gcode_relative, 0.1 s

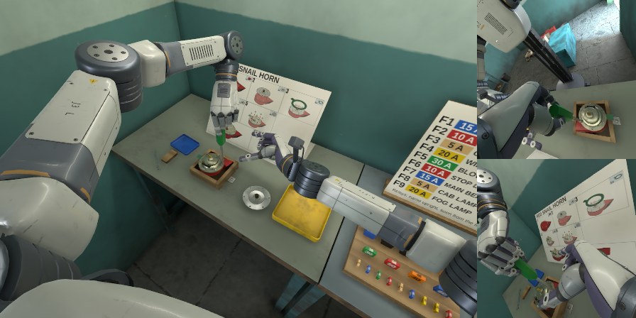R 583 201 165, -6 95 -31, 100 6 0, 71, tips 15 -12 123, 15 104 124, 6 43 75, -10 40 66, -21 39 60. L 575 294 206, -1 1 -100, 94 35 0, 11, tips 15 -29 124, 15 -65 125, 7 -46 62, -10 -42 56, -22 -42 51. Base. Head 24 48. Camera 122 32 646, 61 27 -74, 41 -91 0

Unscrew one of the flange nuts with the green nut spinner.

T1 G91 G1 X0.0 Y0.0 Z0.0 A0.0 B0.0 C0.0 S53.2
T1 M100 (thumb) 0.0 8.6 1.0
T1 M100 (index) 0.0 -6.9 0.9
T2 G91 G1 X0.0 Y0.0 Z0.0 A0.0 B0.0 C5.2 S0.0
T2 M100 (thumb) -0.1 -2.5 -1.0
T2 M100 (index) 0.7 2.5 -1.0
T2 M100 (ring) -0.3 -1.2 -0.3
